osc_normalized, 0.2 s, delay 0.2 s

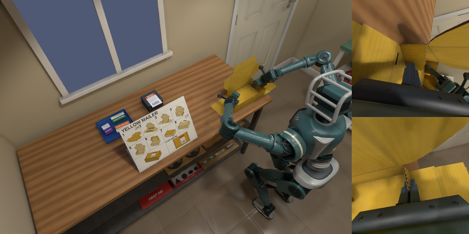R 562 -114 888, 55 0 -84, -1 -100 -1, 3. L 551 90 895, 46 -70 -54, -2 -62 79, 0. Base. Camera -163 1001 2095, 53 -31 -79, -56 -83 -5

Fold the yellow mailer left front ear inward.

[0.000, 0.000, 0.000, 0.000, 0.000, 0.000, 0.91, -0.111, 0.269, 0.010, 0.051, 0.019, -0.029, 0.93, 0.000, 0.000, 0.000]
